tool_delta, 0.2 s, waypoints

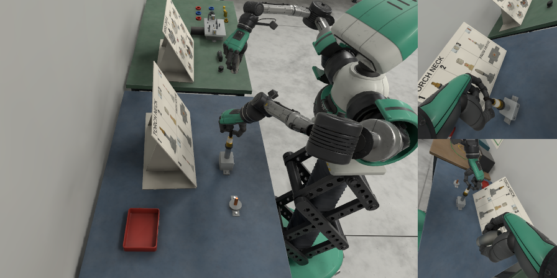R 164 709 1161, -1 100 -1, -56 -1 -83, 21, tips 15 29 124, 23 65 125, 6 65 125, -10 43 56, -22 42 51. L 144 806 869, 0 100 0, 81 0 -58, 0, tips 19 -36 106, 20 -57 108, 6 -45 63, -10 -43 56, -22 -42 51. Base. Camera 973, 6 69 72, 100 -8 0

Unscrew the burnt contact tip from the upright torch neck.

R501499499500500500485t502517495i499490497m500494498r500499500l500500500 L501503500500500448499t502489494i501513492m500500500r500500500l500500500 B500500500
